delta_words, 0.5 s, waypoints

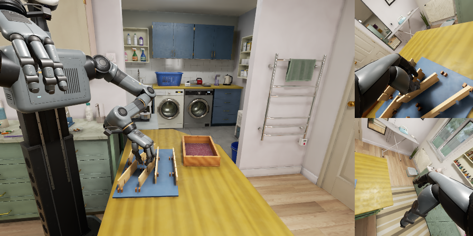R -276 44 371, 0 100 0, 82 0 -57, 96, tips 17 -13 122, 29 106 123, 6 107 125, -18 107 121. L -135 404 670, 7 100 -2, -96 7 28, 14, tips 17 -32 124, 25 -62 125, 6 -62 124, -13 -40 67. Base. Camera 1363, 1 30 96, 100 -2 0

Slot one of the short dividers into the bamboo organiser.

R down 1 near 1 L right 2 down 44 near 4 tipaway 0 close 1t500500500i500501500m500500500r500500500 B500500500
